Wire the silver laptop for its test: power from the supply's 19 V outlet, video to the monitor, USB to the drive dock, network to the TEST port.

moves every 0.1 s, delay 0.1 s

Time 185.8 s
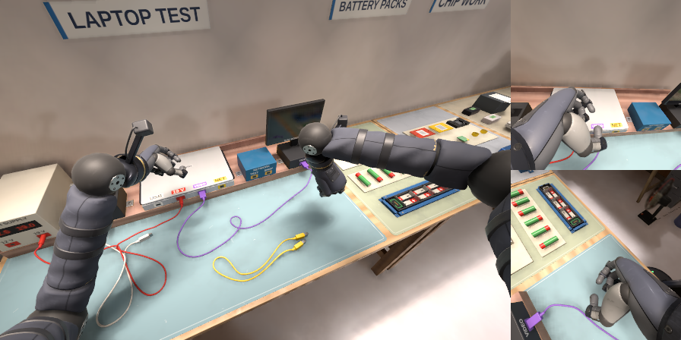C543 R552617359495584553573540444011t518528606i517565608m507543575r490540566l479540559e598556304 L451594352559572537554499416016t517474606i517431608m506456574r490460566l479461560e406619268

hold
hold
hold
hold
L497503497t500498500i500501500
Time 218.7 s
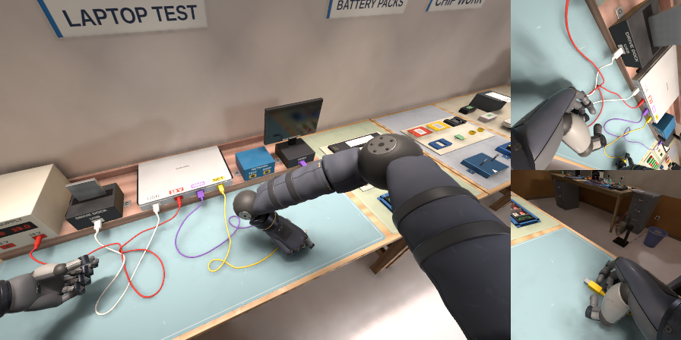C544 R532645328533588535572501431013t517528606i517567608m506544574r490541566l479539560e557558315 L412616299582518554535410476011t518471606i517435607m506456574r490460566l479461559e406614194

hold
hold
hold
Rt500504500i500495500
hold
Rt500504500
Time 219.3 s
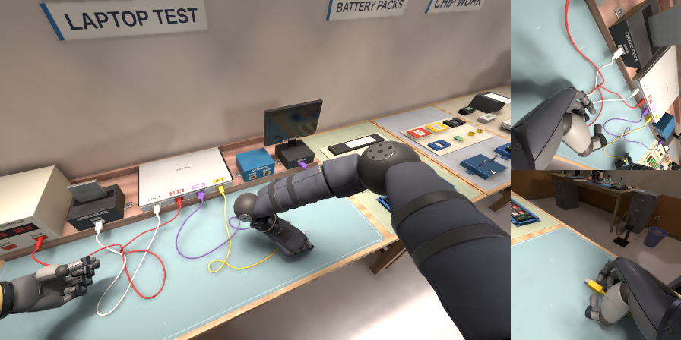C543 R533646328533587535572501430012t517528606i518566608m506544574r490541566l479539560e557560314 L412618299582518554535410476011t518471606i517435607m506456574r490460566l479461559e406614194

Rt500503500i501495500
Ri501495500
Rt500502500
Rt500503500i500495500
Rt500499500i500499500
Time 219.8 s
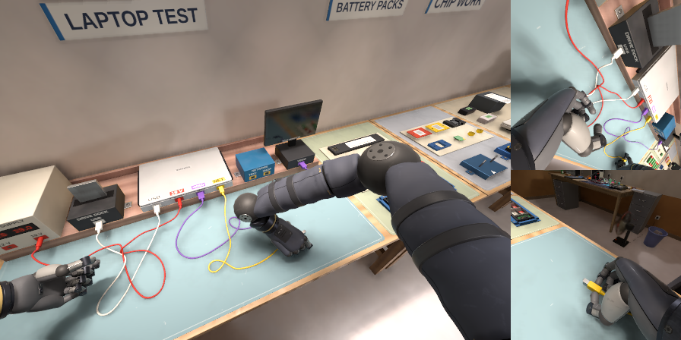C543 R533646328533588535572501430004t518532606i519559608m506543574r490541566l479539560e557560314 L412618299582518554535410476011t518471606i517435607m506456574r490460566l479461559e406614194

Rt500502498i500497498m500500499r500500498l500501499
Rt500506496i501494496m500500497r500500497l500500497
Rt501509496i502492496
Rt501504499i501495498m500500497r500500497l501500497
R500498500t500502499i500496498m500500497r500500497
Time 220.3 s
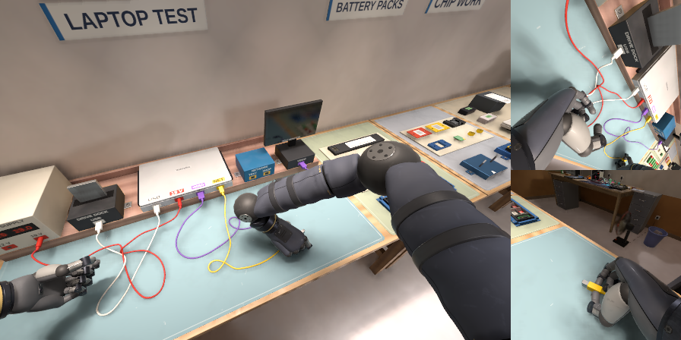C543 R533647328533588535572501430001t518534605i519558607m506544572r491541564l479539558e557560314 L412618299582518554535410476011t518471606i517435607m506456574r490460566l479461559e406614194

R500495500t500501500i499498499m500500497l501501497
R500490500t500501499m500500497r499500497
R500485500m500500497l500500498
R500481500t500503499i501495498m500500497r500501497l500500498
R500479500
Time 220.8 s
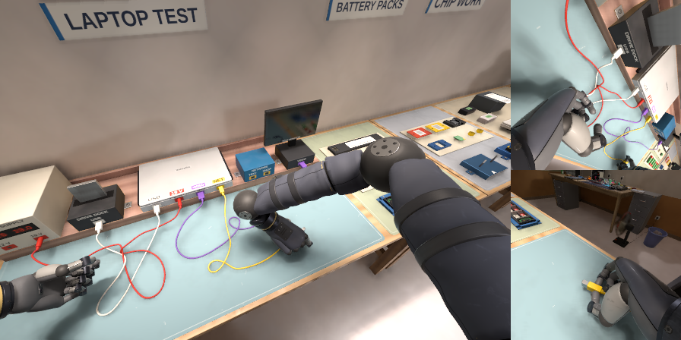C544 R533643328533588535572501431002t518534605i518558608m506544567r490540560l479540554e558558314 L412618299582518554535410476011t518471606i517435607m506456574r490460566l479461559e406614194

R500481500m500501498r500501498l500501499
R500486500
R501491500
Rr499501499l500501499
R500499500
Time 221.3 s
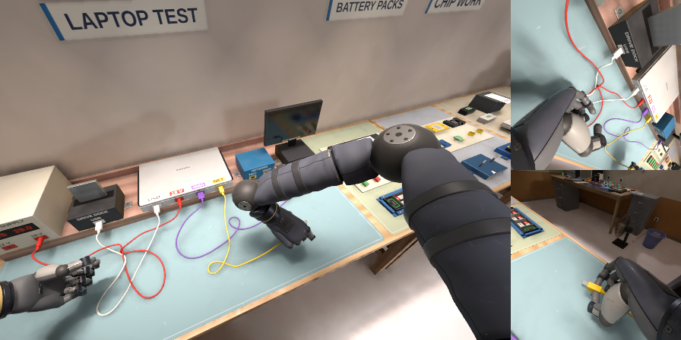C543 R533634328533588535572501430002t517534606i519557608m506545564r490541557l479541552e560552315 L412618299582518554535410476011t518471606i517435607m506456574r490460566l479461559e406614194

hold
hold
R499498501500499502500
R499497502501497504500
R498494503502495507500
R497493504502494509500
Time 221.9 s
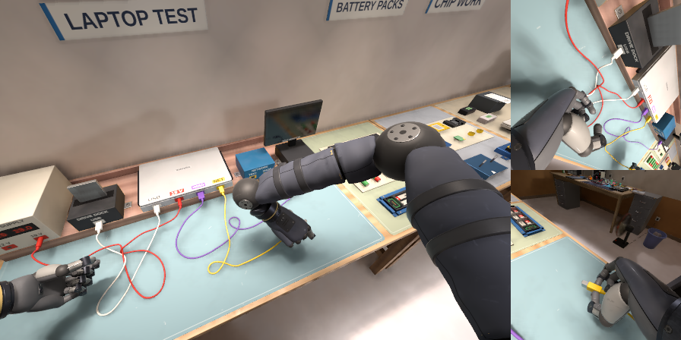C544 R532633329530588536573503432002t517534606i519557608m506545564r489542557l478541551e561551314 L412618299582518554535410476011t518471606i517435607m506456574r490460566l479461559e406614194

R496492506502492512500
R495493508503491514500
R494493509503490516500
R493493509503489516500
R493494510504489516500
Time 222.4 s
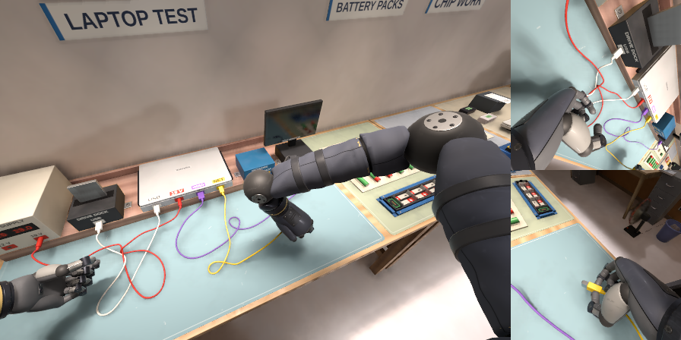C543 R529630332504590543579524444002t517534606i519557608m506545564r489542557l478541551e572545313 L412618299582518554535410476011t518471606i517435607m506456574r490460566l479461559e406614194

R493495510504489516500
R493496510504489516500
R493496510504489516500
R493497510503489516500
R492498511503489516500
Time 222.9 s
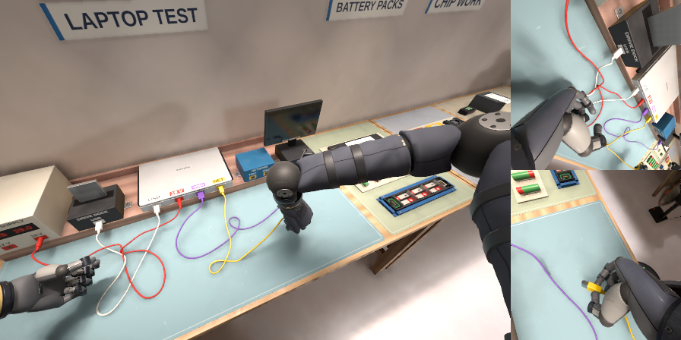C543 R523627338469583546578550463002t517534606i519557608m506545564r489542557l478541551e586544309 L412618299582518554535410476011t518471606i517435607m506456574r490460566l479461559e406614194

R492499512504489516500
R492500512504489516500
R491501512503489516500
R491502512503489516500
R491502513504489516500t501504499i501494497m500500499r500501500
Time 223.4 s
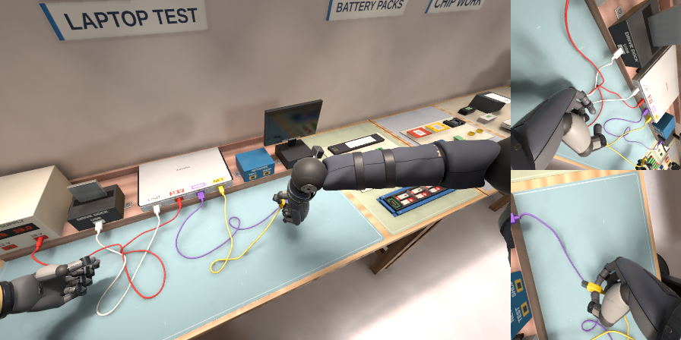C543 R517626344437566541565573482002t517534606i519557608m506545564r489542557l478541551e599549303 L412618299582518554535410476011t518471606i517435607m506456574r490460566l479461559e406614194

R490503514504489516500t501505498i501493496
R489504514503489516500t501504499i501494497r500501499e510515493
R488505514503489516500t501505498e506517495
R488505515504489516500t501506498i501493496e504519496
R488507516504489516500t501507497i501492495
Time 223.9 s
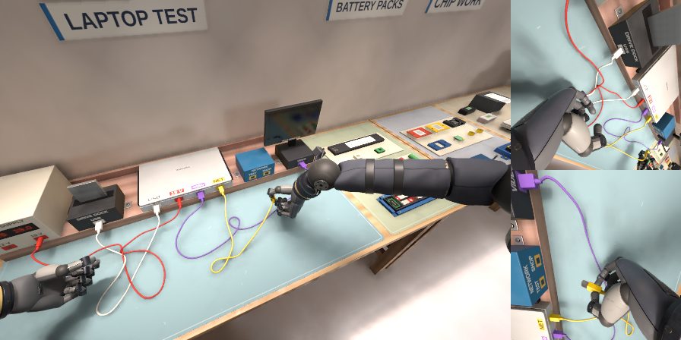C543 R510627351414542529543590498002t518534606i518557608m506545563r490543556l478541551e605558299 L412618299582518554535410476011t518471606i517435607m506456574r490460566l479461559e406614194

R489507516504490515500t501508497i502491495
R489508516503491513500t501509496
R490509518503492512500i502490494
R490511519503493510500
R491511518502495507500
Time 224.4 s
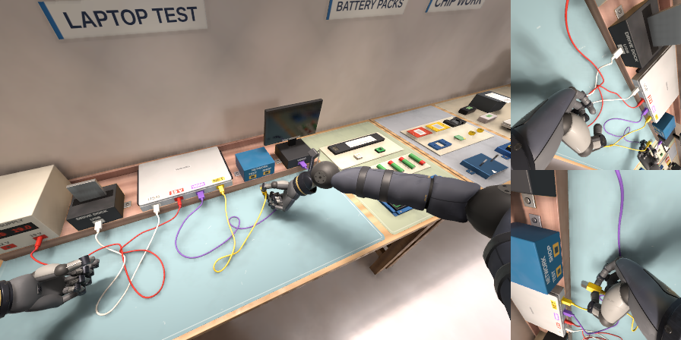C543 R504629359402516515518598509002t518534606i519557608m506545563r490543556l478541551e602572298 L412617299582518554535410476011t518471606i517435607m506456574r490460566l479461559e406614194

R492510517501497504500t502508497i502491495
R494506514501499502500t501507498i501492496
R496503510501499501500t501504499i501495497m500501499
R498501505
R499500501500500500500m500500501
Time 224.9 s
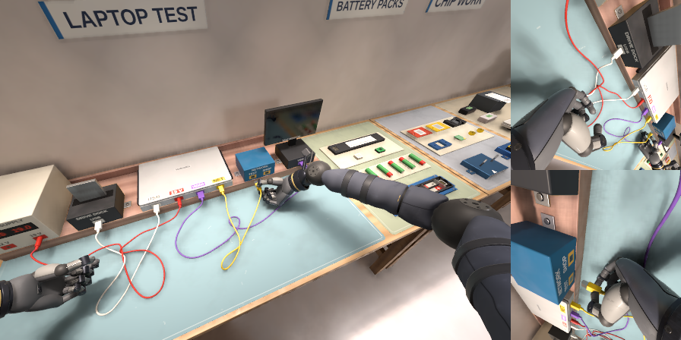C544 R500633367401508510509599511002t518534607i518557608m506545563r490543556l478541551e595582300 L412617299582518554535410476011t518471606i517435607m506456574r490460566l479461559e406614194

R500500500
hold
R500500501
R498500503501500500500
R497499506502499500500
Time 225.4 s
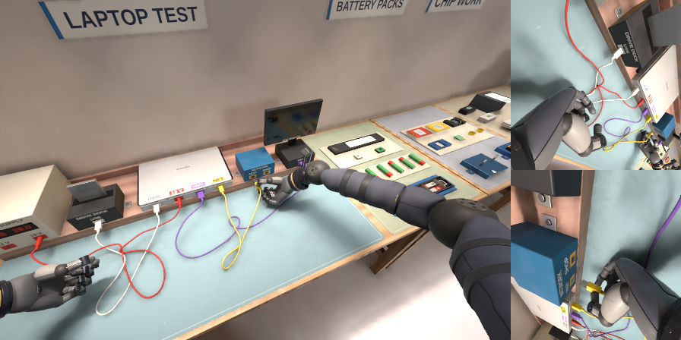C543 R500633368401508510509599512002t518534607i518557608m506545564r490543556l478541551e594582300 L412617299582518554535410476011t518471606i517435607m506456574r490460566l479461559e406614194

R496499508503499500500
R497499508503499499500
R497500506
R498499505
R499500504
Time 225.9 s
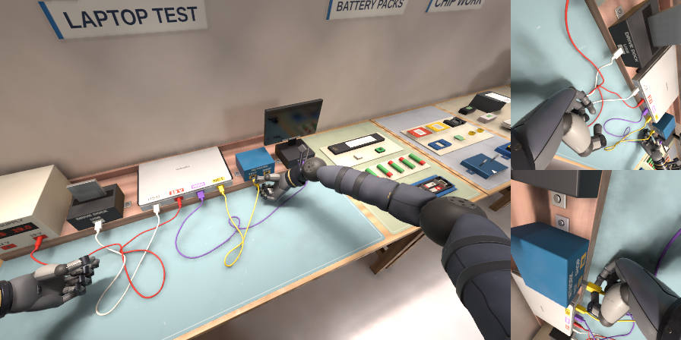C543 R498633372401509508510598516002t518534607i518557608m506545564r490543556l478541551e591582302 L412617299582518554535410476011t518471606i517435607m506456574r490460566l479461559e406614194

R499500504
R499500504
R498500504
R498500504i501494497
R498499505t501506498m500500499
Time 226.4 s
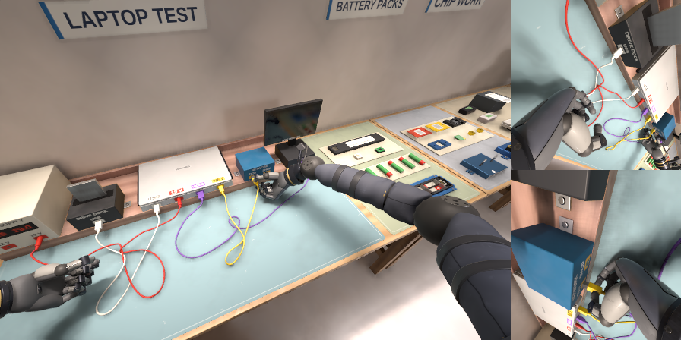C543 R497633374401509508510598516002t517534606i518557608m506545564r490543556l478541551e588583303 L412617299582518554535410476011t518471606i517435607m506456574r490460566l479461559e406614195

Rt501507497i501493496
Rt502508497i502492496
R499499503t502509496i502491495
Ri502490495
Rt503512494i502488493
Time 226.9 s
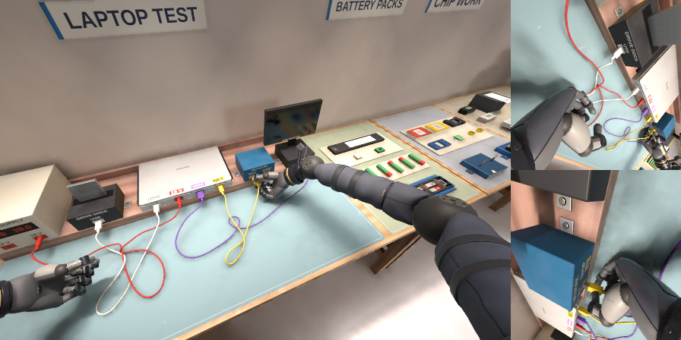C543 R497633374401509508510598515002t517534606i519557608m506545563r490543556l478541551e588583303 L412617299582518554535410476011t518471606i517435607m506456574r490460566l479461559e406614195

R498498503498502500500t503518490i503482488m500500501r500500501
R498497504497503499500t504522487i504480486
R497497505498502499500r500500499
R497498507i504479485m500500499r500500499
R497498509
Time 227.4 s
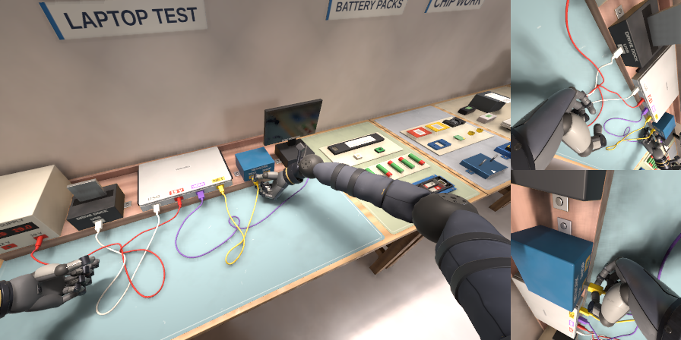C543 R497633374401510510512599512001t517534606i519557608m506545564r490543556l478541551e587582304 L412617299582518554536410476011t518471606i517435607m506456574r490460566l479461559e406614195

R496498510
R496498511
R497498509
R498498508
R498498508
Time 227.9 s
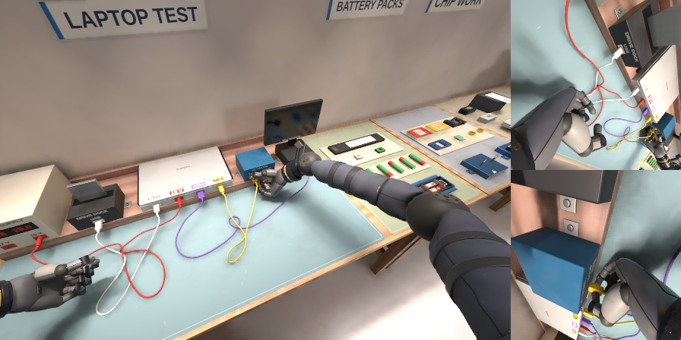C543 R496633377401510510512599512001t516534607i519557608m506545563r490543556l478541551e585582304 L412617299582518554535410476011t518471606i517435607m506456574r490460566l479461559e406614195

R498498509
hold
hold
R499499505t503517490i503484490
R500500502500500500500t501506497i501494497
R500500501t500499500i500501500
